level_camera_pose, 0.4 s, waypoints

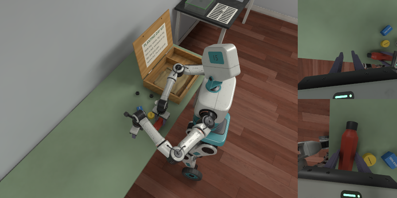R 94 1582 897, 0 100 0, -83 0 56, 59. L -90 1379 690, -14 99 5, 35 1 94, 34. Base. Camera 1621, 0 81 58, 100 0 0
R524895474500600500417500556059 L477845423486599505535501594034 B500500500

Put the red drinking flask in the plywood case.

R524878480500600500422500562049 L477845423486599505535500594034
